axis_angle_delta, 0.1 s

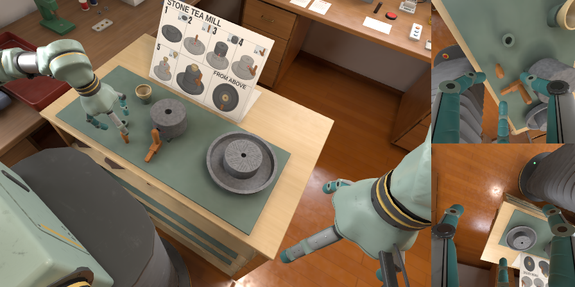R 361 -354 1126, 0 0 -100, 0 100 0, 142, tips 0 -82 147, 71 41 147, -71 41 147. L 357 237 896, 15 -15 -98, 94 34 10, 68, tips 0 42 147, 37 -21 146, -36 -21 147. Base. Camera 156 -251 1525, 45 30 -84, 63 -77 7

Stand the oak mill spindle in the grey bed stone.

right position: 0.0 0.0 0.0
left position: 0.3 -0.2 -0.2; rotation: 0.49 0.60 0.63 12.3; gripper: 6.8; thumb: 0.0 0.0 0.0; index: 0.0 0.0 0.0; middle: 0.0 0.0 0.0
base: 0.0 0.0 0.0
